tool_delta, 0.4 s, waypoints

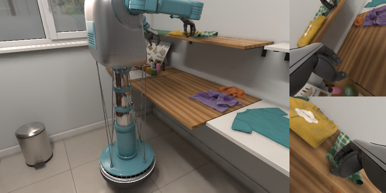R 331 151 1440, 9 99 6, 84 -10 53, 23, tips 15 28 124, 21 66 126, 4 66 125. L 74 234 1582, 0 100 0, -100 0 0, 29, tips 15 -25 124, 21 -68 126, 4 -69 125. Base. Camera 1328, -1 41 91, 100 2 0

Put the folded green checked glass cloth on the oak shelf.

R500500504504500500501t500500500i500499499m500498500 L500500500500500500501t500500500i500500500m500500500 B500500500
